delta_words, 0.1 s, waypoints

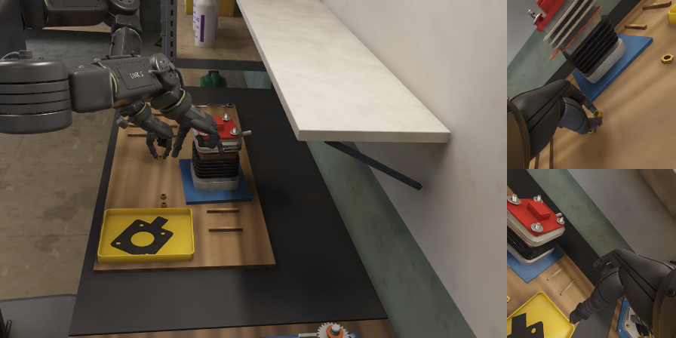R -65 527 874, 0 100 0, 94 0 34, 61, tips 12 -10 103, 13 89 104, 5 37 62, -8 34 55, -18 33 50. L -188 705 1132, 0 100 1, -99 0 -13, 3, tips 13 -28 104, 13 -49 105, 6 -38 53, -8 -34 48, -18 -34 44. Base. Camera 751, 5 54 84, 100 -10 0

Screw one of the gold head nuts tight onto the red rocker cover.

R right 0 close 1t500500500i500500500m500500500r500500499l500500499 L right 5 up 56 away 1 tipaway 0 close 3t500488496i502512496m500500500r500500500l500500500 B500500500
